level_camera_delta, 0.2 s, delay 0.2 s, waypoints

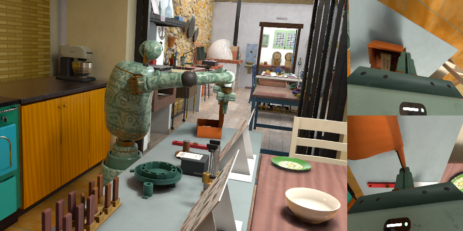R 342 399 2068, 0 100 3, 100 0 -6, 2. L 360 401 2399, 1 100 -3, 100 -1 -6, 2. Base. Camera 1372, 1 21 98, 100 -7 0

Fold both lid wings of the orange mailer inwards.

R477501504500531494498 L479501498500469496498 B500500500
